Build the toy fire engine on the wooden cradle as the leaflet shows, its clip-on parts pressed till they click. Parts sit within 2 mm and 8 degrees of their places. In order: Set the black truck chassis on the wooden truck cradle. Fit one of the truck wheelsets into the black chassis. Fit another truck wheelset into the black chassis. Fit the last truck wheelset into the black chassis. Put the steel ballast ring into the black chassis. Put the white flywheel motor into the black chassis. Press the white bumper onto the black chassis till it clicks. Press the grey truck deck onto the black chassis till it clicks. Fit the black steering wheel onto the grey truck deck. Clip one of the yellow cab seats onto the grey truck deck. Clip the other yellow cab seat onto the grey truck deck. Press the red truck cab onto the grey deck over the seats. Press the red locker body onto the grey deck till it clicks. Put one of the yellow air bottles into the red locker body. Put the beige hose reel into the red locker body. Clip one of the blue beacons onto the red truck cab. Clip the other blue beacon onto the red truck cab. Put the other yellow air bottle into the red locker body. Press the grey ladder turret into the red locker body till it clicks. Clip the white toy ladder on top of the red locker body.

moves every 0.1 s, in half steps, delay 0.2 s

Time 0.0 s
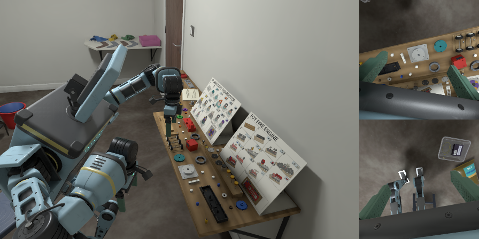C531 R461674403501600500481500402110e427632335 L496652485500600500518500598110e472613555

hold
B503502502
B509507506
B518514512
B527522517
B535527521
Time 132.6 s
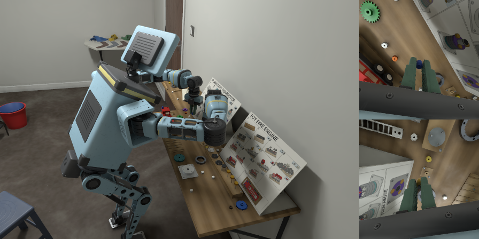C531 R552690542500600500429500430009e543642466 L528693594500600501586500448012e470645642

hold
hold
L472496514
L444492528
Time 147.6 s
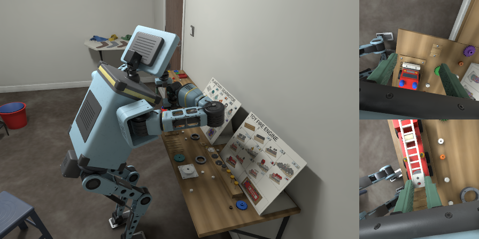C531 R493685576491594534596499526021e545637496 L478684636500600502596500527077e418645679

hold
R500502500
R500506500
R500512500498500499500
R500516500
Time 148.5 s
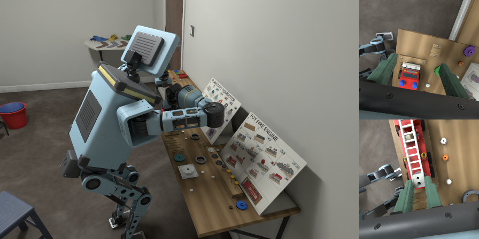C531 R493689576492594533596499526021e545639497 L478684636500600502596500527077e418645679

R498516499
R500522500
R500526500
hold
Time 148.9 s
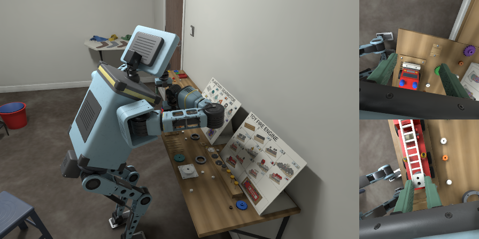C531 R493689576492594534596499526021e546640497 L478683636500600502596500527077e418645679

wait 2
R498524499
R500518500
R500512500
R498510499
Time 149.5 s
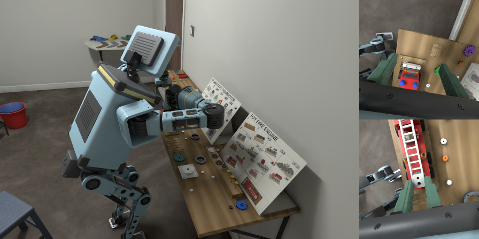C531 R493689576492593535596499526021e546640496 L478684636500600502596500527077e418645679

R498508499
R497506501
R499506502
R500506500
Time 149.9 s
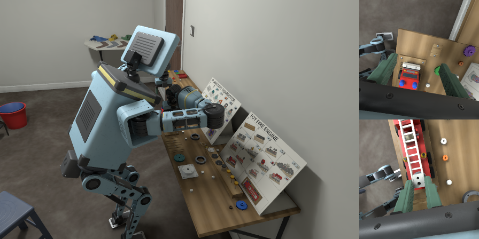C531 R493689576492594534596499526021e545640497 L478684636500600502596500527077e418645679

R503506499
hold
hold
R502506496
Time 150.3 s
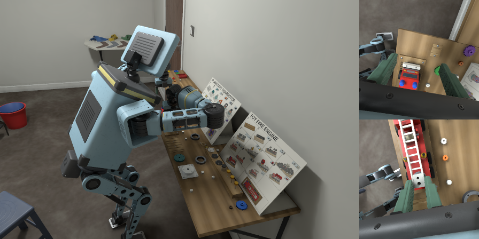C531 R493689576491594534596499527021e546640497 L478684636500600502596500527077e418645679

R502508494
R502506494
R500506496
R498504499
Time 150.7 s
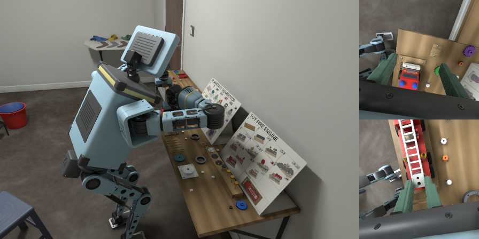C531 R494690576491594534596499526021e546640496 L478684636500600502596500527077e418645679

hold
R501502498
R500506500
R500510500
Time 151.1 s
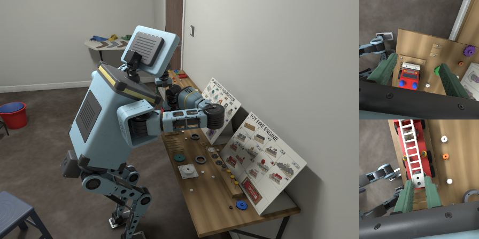C531 R493690575492594533596499526021e546640496 L478684636500600502596500527077e418645679

R500510500
R501512498
R501512498
R501514498
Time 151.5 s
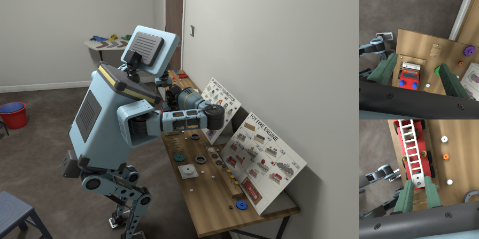C531 R493691576491594534596499526021e546641496 L478683636500600502596500527077e418645679

hold
R500516500
R500516500497500501500
hold
R500516500497500501500
R502500501500500500500
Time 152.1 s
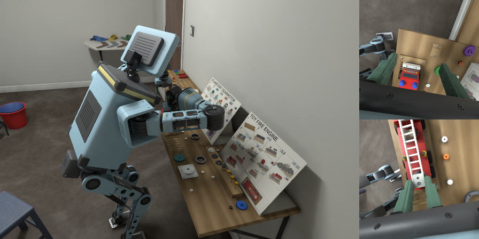C531 R493691576491593535596500526021e546642496 L478684636500600502596500527077e418645679

hold
hold
hold
hold
R500500500500500500510
